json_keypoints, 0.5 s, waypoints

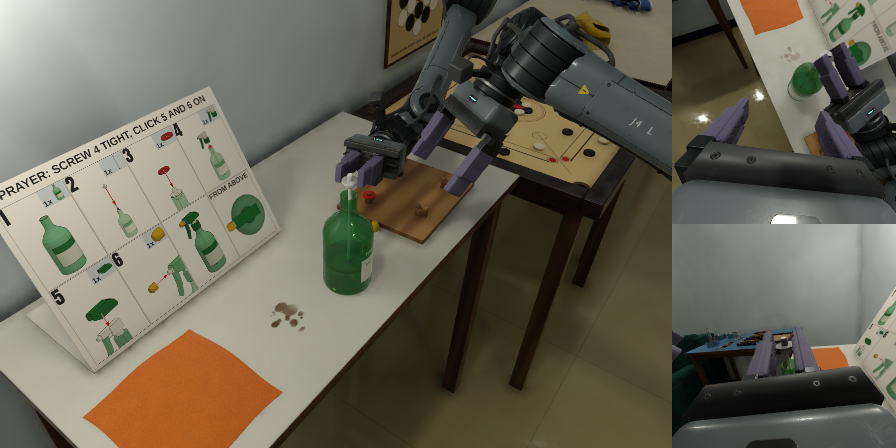R 473 47 223, 58 79 22, 81 -59 -1, 25. L 354 97 252, 55 8 -83, 14 -99 0, 94. Base. Camera 643 749 705, -16 -76 -63, -98 20 0
{"right": {"points": [403.5, -47.1, 197.1, 454.5, 60.8, 223.0, 491.2, 33.9, 222.7]}, "left": {"points": [288.1, 87.9, 351.7, 361.8, 40.5, 251.9, 346.3, 153.5, 251.9]}, "base": [0.0, 0.0, 0.000]}

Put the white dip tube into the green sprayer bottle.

{"right": {"points": [403.3, -47.0, 177.3, 448.4, 65.3, 203.0, 497.2, 29.6, 202.5]}, "left": {"points": [288.2, 87.9, 351.7, 361.8, 40.4, 251.9, 346.4, 153.3, 251.8]}, "base": [0.1, 0.1, 0.000]}
